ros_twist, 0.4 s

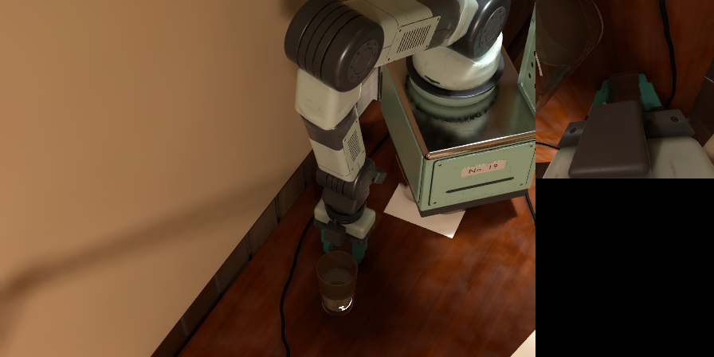R 235 129 15, 2 1 -100, 74 -68 0, 48. Camera 454 973 1371, -7 -61 -79, -98 20 -7

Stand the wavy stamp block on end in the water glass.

twist: {linear: {x: 0.043, y: -0.024, z: 0.066}, angular: {x: 0.02, y: -0.04, z: 0.04}}
gripper: {position: 0.038}
